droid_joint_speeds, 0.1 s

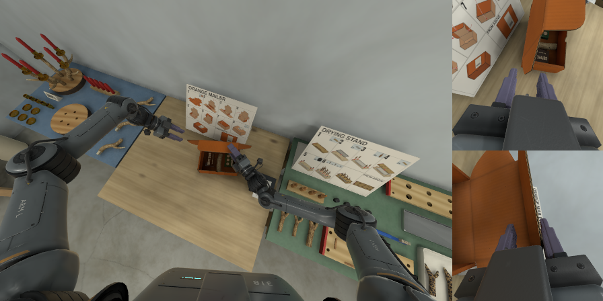R joints 30 32 -92 90 44 -1 -45, 496 -3 224, 79 61 -3, 4 -1 100, 43. L joints 68 43 -88 58 -60 35 15, 557 258 224, -3 -68 -73, -100 3 1, 37. Torso joints 593. Base. Camera 216 3 920, 36 2 -93, 6 -100 0

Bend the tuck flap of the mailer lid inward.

[0.13, 0.22, 0.13, 0.45, -0.58, -0.60, 0.46, 0.54, 0.00, 0.01, 0.00, 0.01, 0.00, 0.00, 0.00, 0.61, 0.000, 0.000, 0.000, 0.00]
